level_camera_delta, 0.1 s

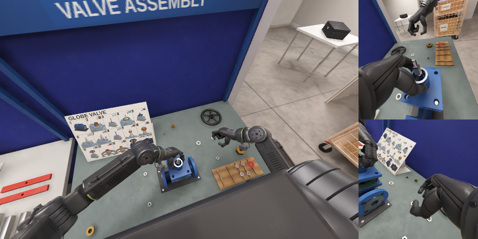R 187 602 312, -38 92 -13, -61 -14 78, 11, tips 15 23 91, 14 56 92, 5 37 62, -8 34 55, -18 33 50. L -6 613 204, 32 89 -31, -66 -3 -75, 34, tips 13 -15 104, 20 -61 105, 5 -62 105, -8 -36 47, -18 -35 42. Base. Head -18 53. Camera 803, 0 80 60, 100 0 0

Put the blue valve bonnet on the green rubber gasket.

R500500500500500500501t500500500i500500500m500500500r500500500l500500500 L500502500500499501485t506459481i498521493m499522491r500500500l500500500 B500500500
